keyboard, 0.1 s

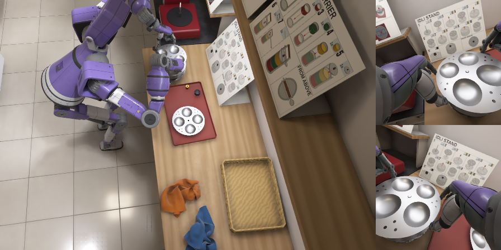R 22 1404 1033, -8 96 26, 96 0 27, 48, tips 13 4 124, 14 92 125, 7 44 73, -10 40 65. L -26 1404 1200, 8 96 -26, -96 0 -27, 48, tips 13 -4 124, 14 -90 125, 6 -44 73, -10 -40 64. Base. Camera 1551, 6 90 44, 100 -7 0

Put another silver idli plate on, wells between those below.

R> f8 x2 L> a1 f8 w1 x3
